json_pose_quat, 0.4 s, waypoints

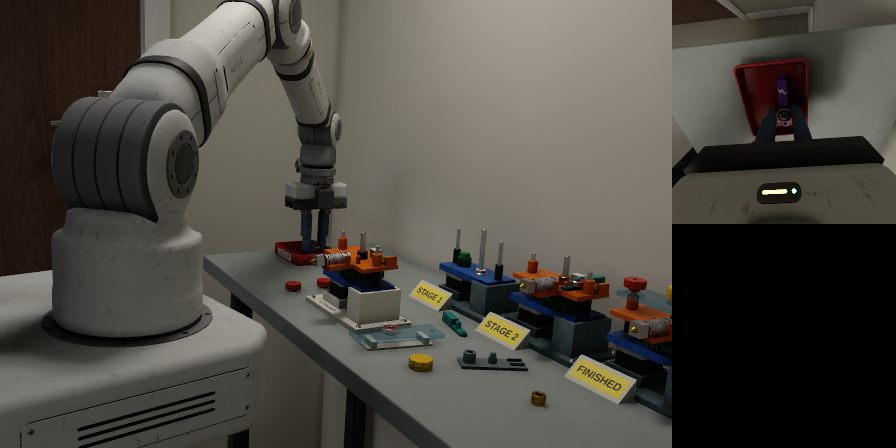R 616 403 30, -1 0 -100, 98 -21 -1, 21. Base. Camera -233 -660 349, 63 75 -20, 77 -64 5
{"arm": {"position": [0.616, 0.403, 0.030], "rotation": [0.001, -0.778, -0.628, 0.005], "gripper": 0.021}, "base": [0.000, 0.000, 0.000]}

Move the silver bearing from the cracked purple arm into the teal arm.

{"arm": {"position": [0.616, 0.403, 0.031], "rotation": [0.001, -0.796, -0.606, 0.005], "gripper": 0.000}}
